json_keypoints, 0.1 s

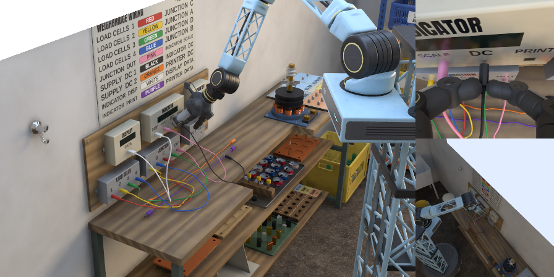R 666 -364 1024, 62 -23 -75, -52 -84 -17, 4, tips 0 -16 159, 30 95 176, 0 12 161, -30 95 176. Base. Camera 537 1766 2041, 1 -89 -45, -100 -1 1
{"arm": {"points": [591.6, -336.6, 1113.6, 672.4, -354.0, 1025.8, 659.7, -374.4, 1021.6], "thumb": [0.0, -15.9, 159.1], "index": [30.3, 95.5, 175.6], "middle": [0.0, 11.8, 161.0], "ring": [-30.3, 94.8, 176.2]}, "base": [0.0, 0.0, 0.000]}

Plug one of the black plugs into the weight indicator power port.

{"arm": {"points": [580.6, -328.7, 1099.9, 671.2, -356.6, 1025.7, 661.0, -373.5, 1022.2], "thumb": [0.0, 7.1, 142.9], "index": [30.3, 94.3, 175.7], "middle": [0.0, -21.6, 134.0], "ring": [-30.3, 94.5, 176.0]}}
